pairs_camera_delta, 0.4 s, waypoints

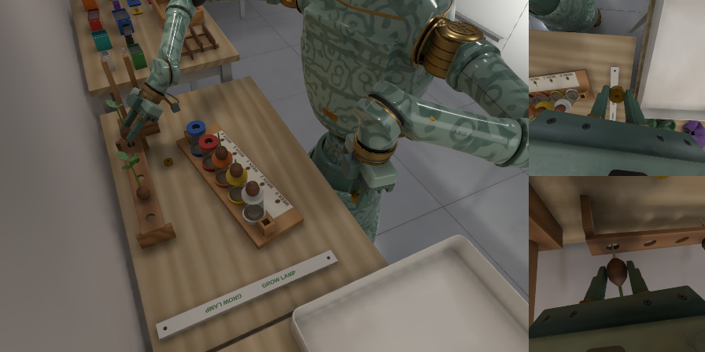R -399 -127 1051, -58 79 19, 63 59 -51, 35. L 184 38 703, 1 65 76, 25 74 -63, 27. Base. Camera 821, -1 -65 -76

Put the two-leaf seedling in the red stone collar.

R: position x=+45 y=-28 z=-46 rotation rx=+0.0 ry=-5.7 rz=-6.7 grip=-2 | L: position x=+0 y=+0 z=+0 rotation rx=+0.2 ry=+0.0 rz=-0.1 grip=-8 | base forward=+0 left=+0 turn_left=+0.0
